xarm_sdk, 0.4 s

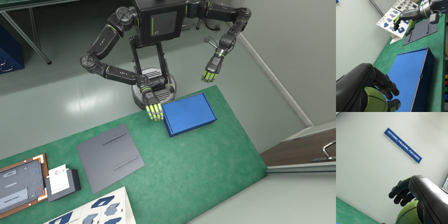R 620 -222 988, 84 0 -54, 54 1 84, 48, tips 15 15 125, 20 80 126, 4 75 125, -12 76 121, -28 80 110. L 486 119 1000, 17 -20 -97, -62 74 -26, 4, tips 15 -37 125, 21 -56 126, 4 -57 126, -13 -57 122, -28 -59 109. Base. Camera 874 -361 1740, -32 24 -92, 38 92 10
right.set_servo_cartesian([620.1, -222.0, 987.9, 122.8, 0.4, 90.1])
right.set_gripper_position(423)
right.move_thumb(14.8, 14.7, 124.7)
right.move_index(20.4, 80.1, 126.2)
right.move_middle(3.8, 74.7, 124.5)
right.move_ring(-12.3, 76.5, 121.1)
right.move_little(-27.7, 79.7, 109.5)
left.set_servo_cartesian([486.4, 118.7, 1000.4, -164.9, 0.3, -140.1])
left.set_gripper_position(40)
left.move_thumb(14.7, -37.1, 124.6)
left.move_index(21.3, -56.4, 125.9)
left.move_middle(3.7, -56.8, 125.7)
left.move_ring(-12.7, -57.2, 122.0)
left.move_little(-27.5, -59.3, 109.4)
base.move(0.0, 0.0, 0.0)

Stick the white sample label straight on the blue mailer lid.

right.set_servo_cartesian([620.1, -222.2, 987.8, 122.8, 0.4, 90.1])
right.set_gripper_position(634)
right.move_thumb(14.8, -12.2, 122.5)
right.move_index(15.4, 105.6, 124.1)
right.move_middle(5.8, 43.6, 76.6)
right.move_ring(-10.2, 39.7, 69.9)
right.move_little(-21.5, 39.5, 63.3)
left.set_servo_cartesian([486.4, 118.9, 1000.4, -165.0, 0.3, -140.1])
left.set_gripper_position(33)
left.move_thumb(14.6, -37.3, 124.5)
left.move_index(21.3, -56.3, 125.9)
left.move_middle(3.7, -56.9, 125.7)
left.move_ring(-12.7, -57.1, 122.0)
left.move_little(-27.5, -59.2, 109.4)
